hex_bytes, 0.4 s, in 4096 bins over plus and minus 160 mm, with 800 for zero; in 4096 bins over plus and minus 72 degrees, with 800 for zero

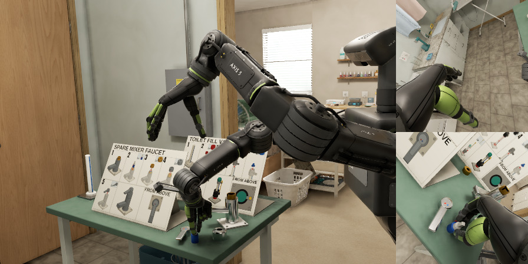R -34 525 1187, 0 100 0, 29 0 96, 13, tips 15 30 125, 24 61 125, 6 55 126, -10 40 66, -21 40 59. L -55 151 889, 0 100 0, 100 0 -10, 96, tips 15 12 123, 21 -106 124, 4 -106 125, -13 -107 122, -28 -104 102. Base. Camera 572, -1 16 99, 100 5 0

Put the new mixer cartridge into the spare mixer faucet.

80C7F9751800800800FFF80C8617E88007D87F38008097F08018017D97FD8007D9800800800800800800000800800800800800800800800800800800800800800800800800800
